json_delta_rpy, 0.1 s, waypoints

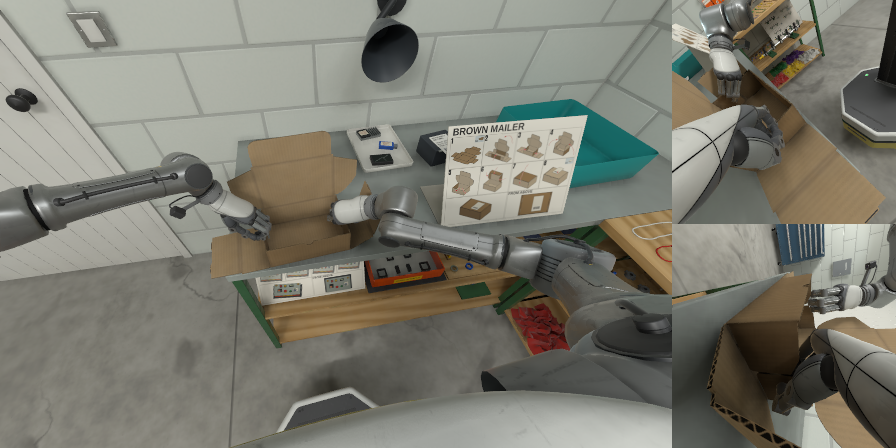R 651 -151 820, 70 4 -71, 0 100 5, 0, tips 18 43 122, 20 56 123, 7 48 68, -11 47 60. L 606 138 846, -2 17 -98, 19 97 17, 0, tips 27 -86 109, 24 -95 113, 5 -90 120, -14 -84 114. Base. Head -13 51. Camera 128 -18 1443, 61 -14 -78, -23 -97 0

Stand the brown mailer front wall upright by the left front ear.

{"right": {"position": {"x": 1.9, "y": -0.5, "z": -2.0}, "rotation": {"roll": -0.1, "pitch": 0.6, "yaw": 0.0}, "thumb": {"thumb_x": 5.0, "thumb_y": 15.9, "thumb_z": -7.0}, "index": {"index_x": 2.9, "index_y": -13.1, "index_z": -7.8}, "middle": {"middle_x": 0.0, "middle_y": 0.0, "middle_z": 0.1}, "ring": {"ring_x": 0.0, "ring_y": 0.1, "ring_z": 0.0}}, "left": {"position": {"x": -3.4, "y": 2.9, "z": -6.0}, "rotation": {"roll": 1.8, "pitch": 0.4, "yaw": -0.1}, "thumb": {"thumb_x": 0.3, "thumb_y": -2.1, "thumb_z": -1.3}, "index": {"index_x": 1.0, "index_y": 19.0, "index_z": -6.0}, "middle": {"middle_x": 0.9, "middle_y": -1.1, "middle_z": 0.2}, "ring": {"ring_x": -0.3, "ring_y": 0.0, "ring_z": 0.5}}, "base": {"forward": 0.0, "left": 0.7, "turn_left": 0.0}, "head": {"pan": 0.6, "tilt": -0.1}}
